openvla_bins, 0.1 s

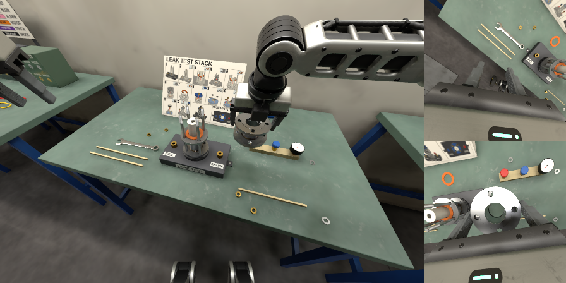R 114 -52 400, 8 42 91, 98 15 -15, 99. L -392 -94 309, -5 48 88, 98 -14 13, 49. Base. Head 0 46. Camera 1278, 0 -70 -72

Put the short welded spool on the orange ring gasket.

117 115 120 127 117 117 207 128 128 128 128 128 128 113 128 128 128 128 128
